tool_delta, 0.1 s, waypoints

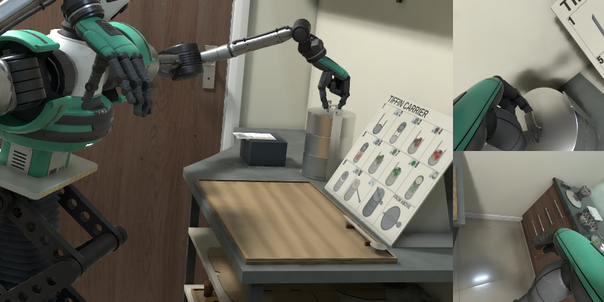R -162 223 1224, -1 100 1, 89 1 -46, 96, tips 15 -12 123, 21 106 124, 4 106 125, -13 107 122, -28 104 102. L 321 332 2044, 1 100 2, -99 2 -14, 12, tips 15 -28 124, 15 -65 125, 6 -45 63, -10 -43 56, -22 -42 51. Base. Camera 535, 2 23 97, 100 -8 0

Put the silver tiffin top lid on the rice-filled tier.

R500499500i500500500r500500500 L500500499500500500488t500501500i501500500m500500501r500501500l500500500 B500500501
